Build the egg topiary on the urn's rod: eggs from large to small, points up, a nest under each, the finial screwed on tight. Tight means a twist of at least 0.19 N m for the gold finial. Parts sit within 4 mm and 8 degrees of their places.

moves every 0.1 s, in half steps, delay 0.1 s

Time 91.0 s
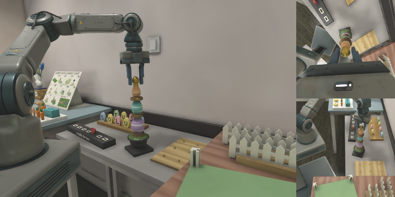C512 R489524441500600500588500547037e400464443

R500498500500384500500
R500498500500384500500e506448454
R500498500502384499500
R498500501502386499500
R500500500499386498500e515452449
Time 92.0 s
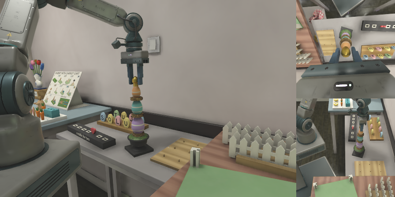C512 R489524441501600500415500553037e408438417

R502500499500386500500
R498500501499386498500
R498498501500384500500e522482461
R500498500500384500500
R501500502500384500500
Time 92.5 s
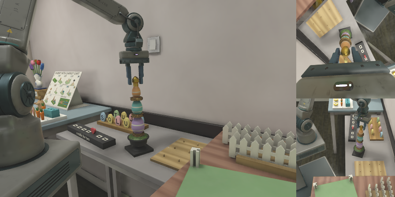C512 R489523441501600500412500453037e415432405

R500500500502394499481
R499500498502438499500e505494488
R500500500500492500500
R500500500500550500500
R500500500500592500500
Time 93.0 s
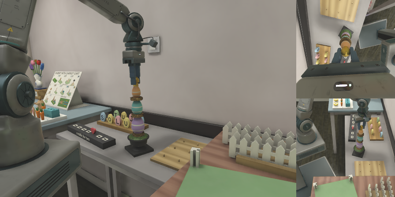C512 R489523441501600500460500408027e418430400

R500500500500612500500e480512529
R500502500500616500500
R500502500500614500500e475518539
R499502498500614500500
R499502498501614502500e473524546
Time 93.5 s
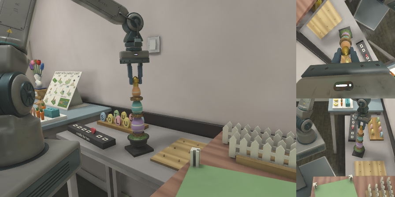C512 R489523441501600500403501478027e413433407

R499502498501616502500
R499502498500616500500
R499502498501614502500e473536556
R499502498501614502500
R499502498501616502500
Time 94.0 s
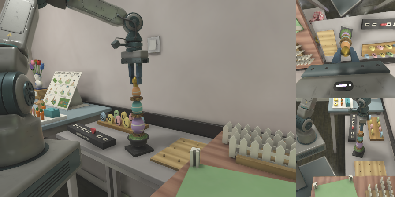C512 R489523441501600500431501572027e406441420

R499502498501616502500e481550555
R499502498501614502500
R499502498500614500500
R499502498500614500500e490554550
R500502500500616500500
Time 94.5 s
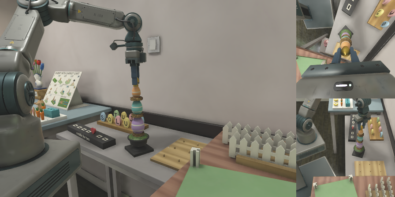C512 R489523441501600500527500596027e401453434

R500502500500616500500e495560548
R500502500500614500500
R500502500500614500500e502558540
R500500500500496500500
hold
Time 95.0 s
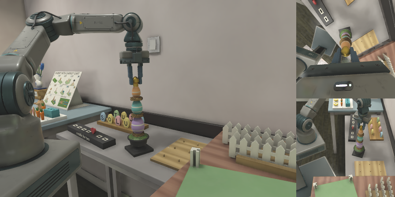C512 R489523441501600500596499527027e400467445

hold
hold
hold
R500504500500502500500
R500508500500506500500
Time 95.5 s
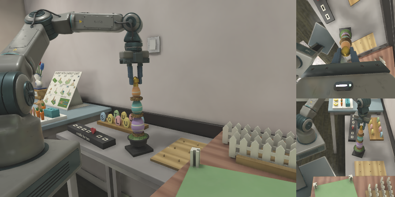C512 R489523441501600500589499546027e400464443

R500510500500514500500
R500510500500520500500
R500510500500518500500
R500510500500514500500
R500510500500510500500
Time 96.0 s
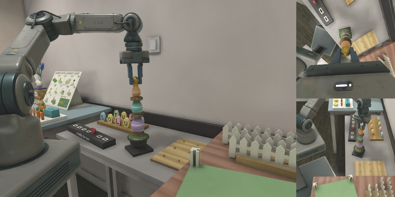C512 R489523441501600500593499536027e400465444

hold
hold
R500506500
R500500500500504500534
hold
R502500499500502500500
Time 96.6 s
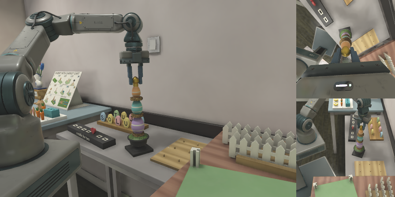C512 R489523441501600500594499533044e400466444

Re501506504
R500496500
R500482500
R499464498
R496438495
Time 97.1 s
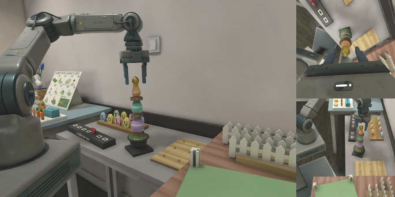C512 R489522441501600500595499532061e400466444

R488420489e492472478
R465428467e471472475
R445454447e449476472
R441476445e446484475
R452490454e456492482
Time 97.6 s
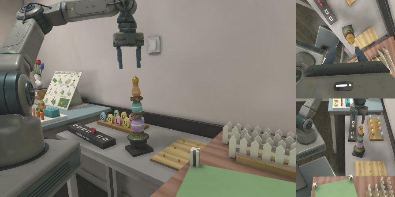C512 R482506435501600500595499532061e394459438

R469498469e470496489
R482500481e485498494
R491500492
hold
hold
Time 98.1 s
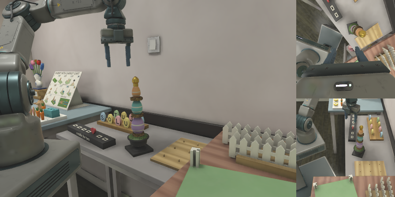C512 R474505427501600500595499532061e386458435

hold
hold
hold
hold
hold
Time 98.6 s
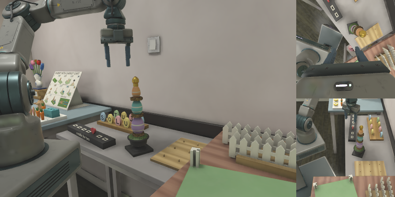C512 R474505427501600500595499532061e386458435

hold
hold
hold
hold
hold
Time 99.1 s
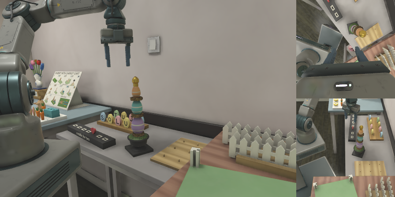C512 R474505427501600500595499532061e386458435

done
